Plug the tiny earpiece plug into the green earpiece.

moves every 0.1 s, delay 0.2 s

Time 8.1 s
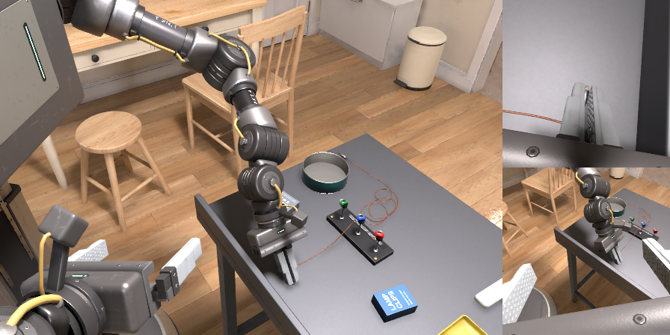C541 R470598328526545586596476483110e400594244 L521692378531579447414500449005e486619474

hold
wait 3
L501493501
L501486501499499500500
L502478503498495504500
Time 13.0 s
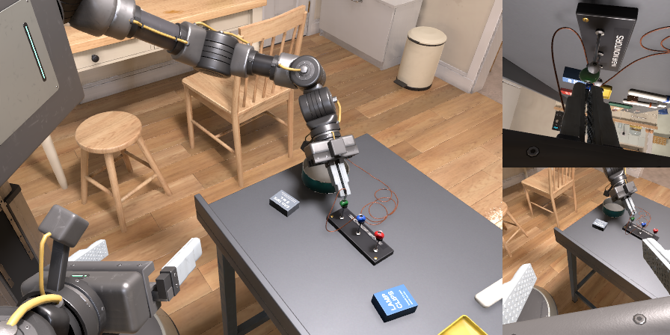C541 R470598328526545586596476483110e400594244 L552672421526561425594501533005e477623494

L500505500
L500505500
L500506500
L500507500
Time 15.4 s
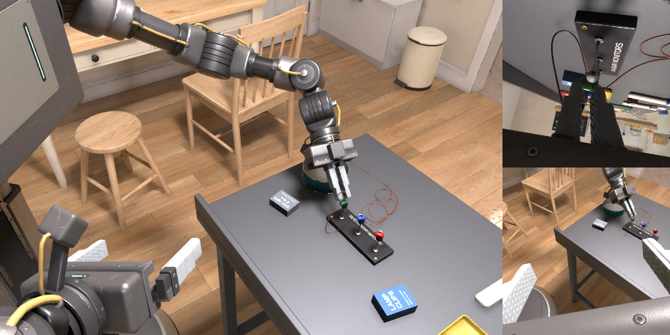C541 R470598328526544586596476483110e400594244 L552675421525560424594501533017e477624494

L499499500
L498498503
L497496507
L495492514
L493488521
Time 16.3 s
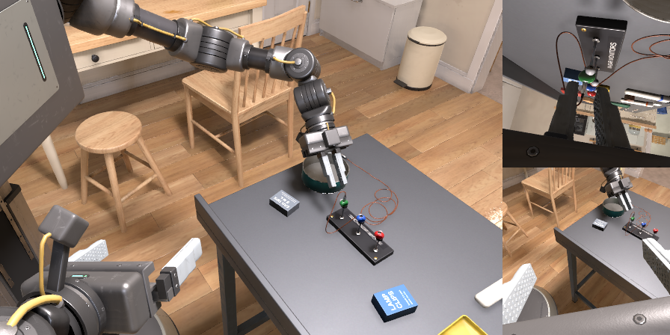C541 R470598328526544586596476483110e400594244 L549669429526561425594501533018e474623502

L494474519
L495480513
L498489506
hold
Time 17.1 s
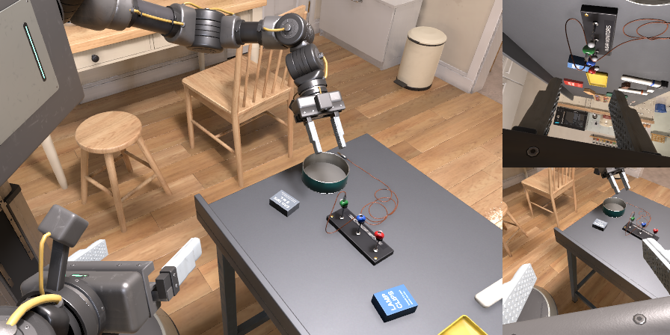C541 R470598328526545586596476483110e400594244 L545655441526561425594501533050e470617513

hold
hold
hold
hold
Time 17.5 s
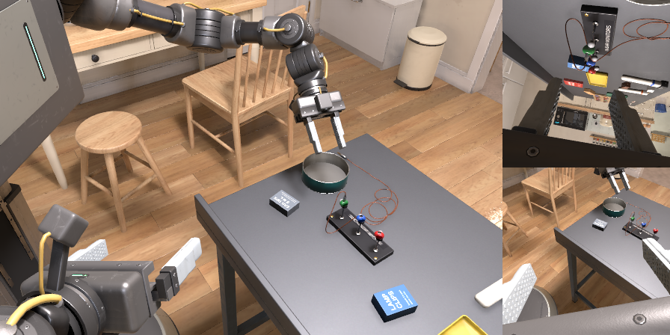C541 R470598328526545586596476483110e400594244 L545655441526561425594501533050e470617513

hold
hold
hold
hold
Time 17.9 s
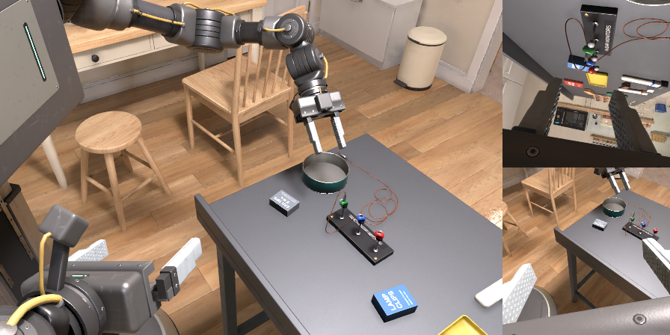C541 R470598328526545586596476483110e400594244 L545655441526561425594501533050e470617513

done
